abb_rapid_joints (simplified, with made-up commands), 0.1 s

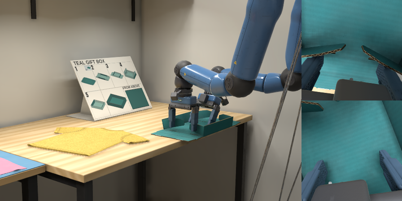R joints 3 -2 98 28 -89 -75, 454 -129 20, 14 46 -88, 96 -29 0, 94. L joints -28 13 86 0 -99 -69, 466 11 30, 1 1 -100, -99 12 0, 94. Torso joints 699. Base. Camera -302 1498 414, 52 -84 -17, -85 -53 0
T_ROB_R: MoveAbsJ [2.7,-1.8,97.5,27.8,-88.6,-75.1], v10, fine, tool0;
T_ROB_R: g_MoveTo 94.0;
T_ROB_L: MoveAbsJ [-28.1,13.3,85.8,-0.4,-99.0,-68.7], v10, fine, tool0;
T_ROB_L: g_MoveTo 94.0;
Set_torso [699.4];
Set_base [0.0,0.0,0.0];

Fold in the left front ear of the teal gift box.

T_ROB_R: MoveAbsJ [2.5,-1.7,95.8,27.4,-87.2,-75.5], v80, fine, tool0;
T_ROB_L: MoveAbsJ [-29.9,14.5,84.0,-0.2,-98.4,-66.7], v150, fine, tool0;
Set_base [-0.1,0.0,0.0];
